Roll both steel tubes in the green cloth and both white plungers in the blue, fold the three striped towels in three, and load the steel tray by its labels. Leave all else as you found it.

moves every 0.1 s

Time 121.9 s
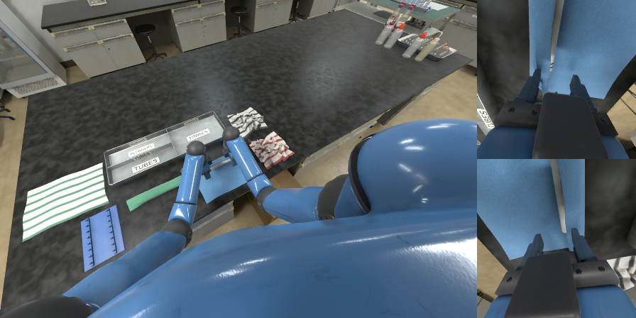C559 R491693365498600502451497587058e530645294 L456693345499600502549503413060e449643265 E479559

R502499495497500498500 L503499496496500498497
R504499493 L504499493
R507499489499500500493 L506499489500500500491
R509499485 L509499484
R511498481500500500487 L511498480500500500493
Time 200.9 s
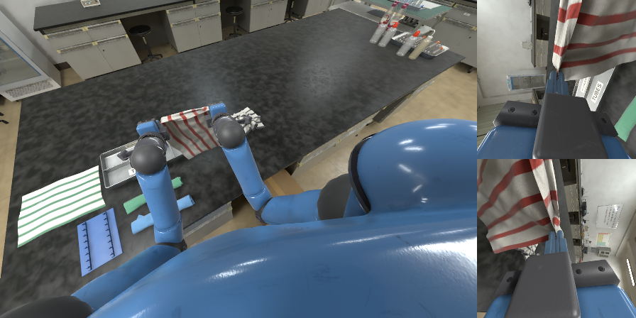C559 R476605371467538587487407535003e527647285 L426605352467538586514592464003e445647254 E479559

R501505514500496500500 L505500509500496500500
R503508519499496500500 L507501513499495500500
R503510521499495499500 L507502514499495500500
R502512522499494499500 L507502515499494499500
R501514522499494499500 L506502515499494499500
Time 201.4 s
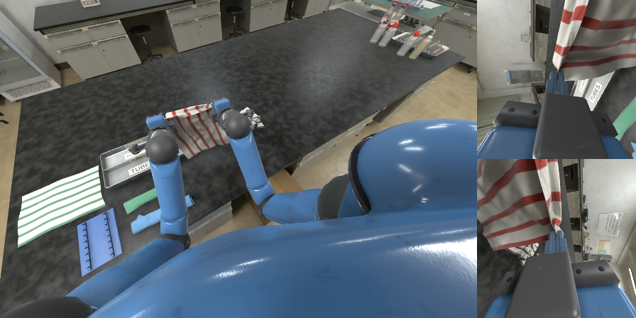C559 R476610381460539583483408536003e529647289 L429606359460540583517592465003e448645260 E479559

R500515522499495499500 L505502515498495499500
R500516521498496499500 L505503515498496499500
R499517519498497499500 L503504514498497499500
R498518517498497499500 L502505514498498499500
R497520515498498498500 L500507513498498499500
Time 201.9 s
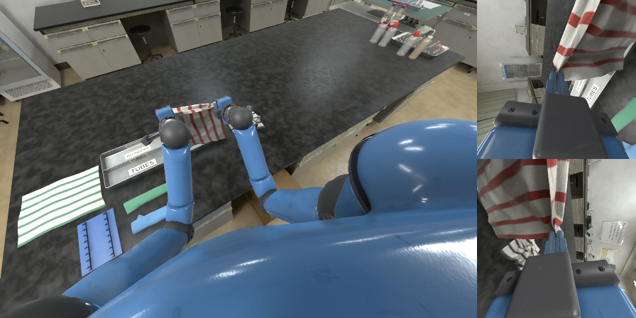C559 R476619393455543578479410537003e531646293 L431608367455543578522590462003e451641267 E479559

R496521514497499498500 L499510512497499498500
R495524513496500498500 L497516512496500497500
R495527511495500497500 L496521511495500497500
R497528507495500496500 L497523508495500497500
R500526502495501496500 L499523503495500497500
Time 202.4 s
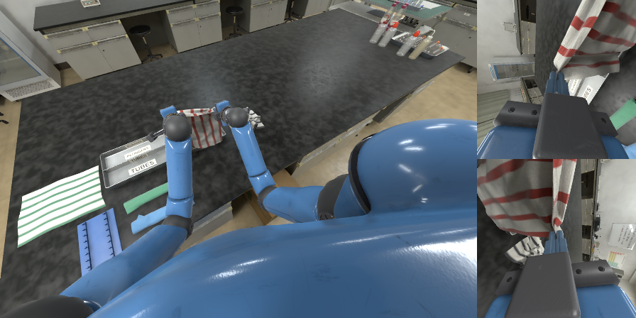C559 R474633399456551574474414544003e530645295 L430618373456551574526586456003e450640270 E479559

R504524494494501496500 L504522494494500497500
R508522487494500496500 L508521486494500496500
R512521482494500496500 L511520481494500496500
R513520479494500496500 L513520478494500497500
R512520479494500496500 L513520478494500497500
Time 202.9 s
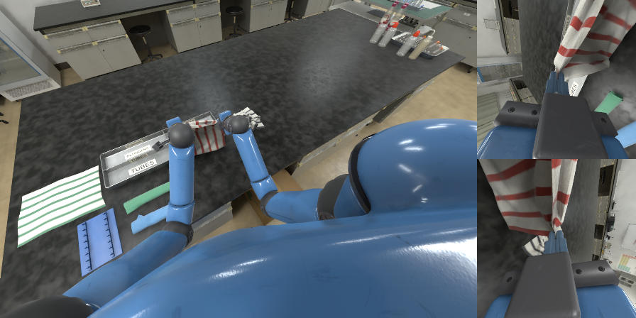C559 R478645392460562568469421553003e533647290 L435630366460562567531578447003e450643264 E479559

R512520481494500496500 L511521479494500496500
R511520483494500497500 L511520481494500496500
R510520483494500496500 L511519481494500496500
R511520482494500496500 L511520481494500496500
R511519482494500496500 L511519481494500497500
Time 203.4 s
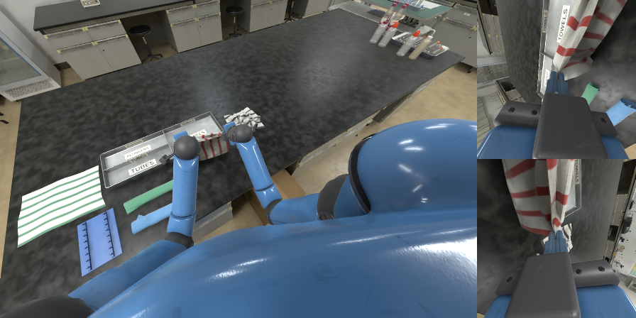C559 R484657382465571560464430562003e537649282 L441641355465572560537570438003e450646256 E479559

R511519482493500496500 L511519480494500497500
R510519483493500496500 L511519480494500496500
R510519483494500496500 L511519480494500496500
R510519483494500496500 L511520481493500496500
R510519483494500496500 L511520481493500497500
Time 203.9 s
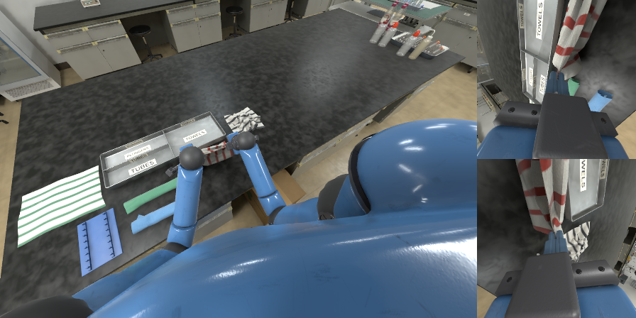C559 R489667372470580551459441569003e540650276 L447652345470580551541559431003e450648249 E479559

R510519484494500496500 L511520481494499497500
R510520484494500496500 L512519481494500496500
R510520484494500496500 L511520481493500496500
R510520484493500497500 L511520481494500496500
R509519484493500497500 L511520481494500496500
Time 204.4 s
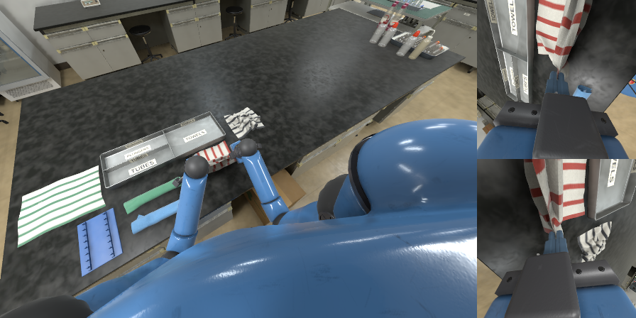C559 R495678364475588541456452576003e543651271 L453663335476588542545548425003e449650242 E479559

R509518485494500496500 L511520481493500496500
R509518486494500495500 L511520481493500496500
R508518487494500496500 L511520481494500496500
R507517487493500496500 L511521482494500496500
R507517488493500496500 L510522481493500496500
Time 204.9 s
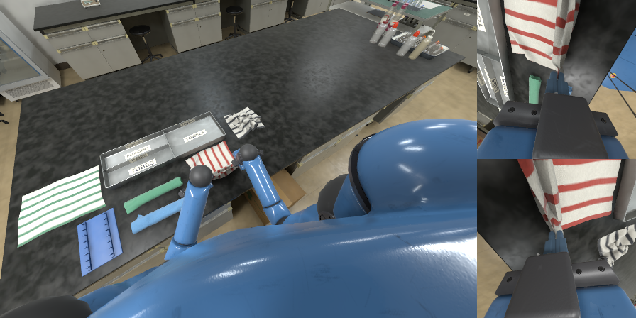C559 R499688356482594531452465581003e544651268 L459674324482594531548535420003e448651236 E479559

R507517489493500496500 L511522481493500496500
R507517489493500496500 L511522481493500496500
R506514490494500496500 L510521482493500496500
R506511491494500496500 L510520484494500496500
R506508491494501496500 L509519485494500496500
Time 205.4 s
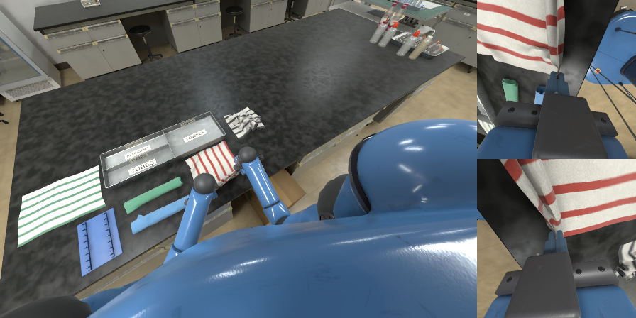C559 R503696350489598519450478584003e544651268 L465686314489598519550521416003e447651231 E479559

R506507491494501496500 L508517486494500497500
R505505492494500496500 L508517486494500497500
R504503493494500496500 L507516487494500496500
R504503493494500497500 L506515488494500496500
R504503494495500497500 L505512491495500497500
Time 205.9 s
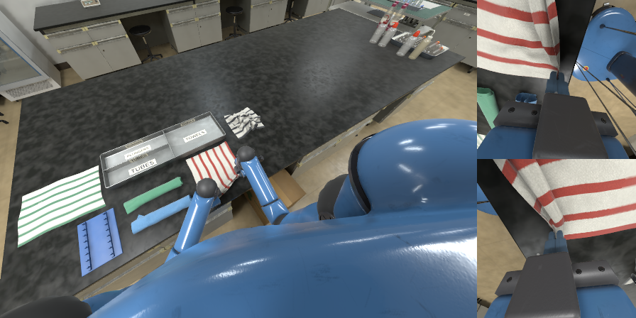C559 R505699346495600508450491586003e543651270 L469696307496600508551509414003e446651228 E479559

R503503496497500498500 L504509493497500498500
R502502497498500499500
L500501499499500500500
hold
L500500500
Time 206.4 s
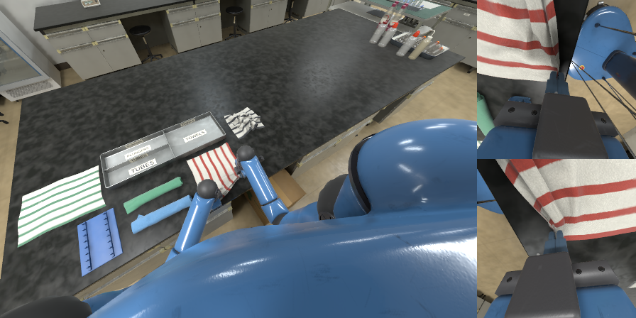C559 R506699345497600505450494586003e543651271 L470698306498600505551505414003e446651228 E479559

R501502500500500499510
R501502500500500499505
R501501499499500499511
R501500498
R502499497499499500510
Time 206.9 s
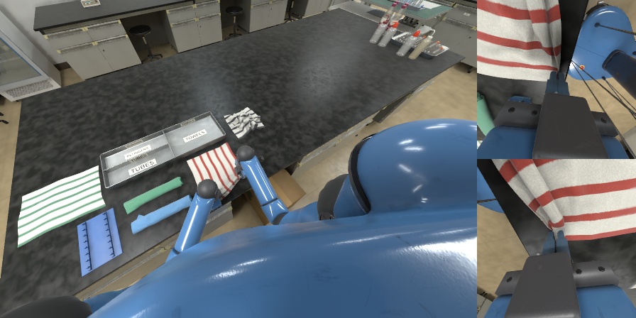C559 R506699344498600504449496586007e543651271 L470698305497600504551505414003e446651228 E479559

R502499496
R502499496499500499528
R503499496
R503499496499500499514
R504498495
